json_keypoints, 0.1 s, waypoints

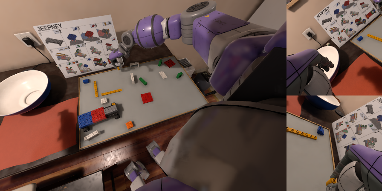R 610 -229 65, 1 0 -100, 77 64 0, 4, tips 15 33 125, 16 58 126, 7 45 63, -10 43 56. L 515 309 222, 0 0 -100, -87 50 0, 96, tips 15 12 123, 21 -106 124, 4 -106 125, -13 -107 122. Base. Head -41 61. Camera 140 -43 534, 37 -32 -87, -66 -75 0
{"right": {"points": [609.1, -228.8, 184.8, 600.6, -236.4, 64.8, 618.9, -221.1, 64.9], "thumb": [14.9, 32.7, 124.5], "index": [15.7, 58.2, 125.9], "middle": [6.9, 44.9, 62.6], "ring": [-10.4, 43.4, 55.7]}, "left": {"points": [515.4, 308.4, 341.5, 465.0, 337.6, 221.6, 565.5, 279.6, 221.4], "thumb": [15.1, 12.0, 123.1], "index": [21.1, -105.7, 124.2], "middle": [4.0, -106.2, 125.3], "ring": [-12.5, -106.9, 121.6]}, "base": [0.0, 0.0, 0.000], "head": [-0.716, 1.065]}

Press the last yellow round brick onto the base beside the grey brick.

{"right": {"points": [553.2, -191.4, 192.9, 546.2, -198.1, 72.8, 561.3, -184.3, 72.9], "thumb": [16.0, 44.3, 120.9], "index": [17.8, 46.4, 122.1], "middle": [6.8, 44.9, 62.2], "ring": [-10.4, 43.5, 55.6]}, "left": {"points": [516.4, 308.1, 341.7, 465.5, 338.2, 222.3, 565.7, 279.8, 221.2]}, "base": [0.4, -0.4, 0.000], "head": [-0.712, 1.062]}
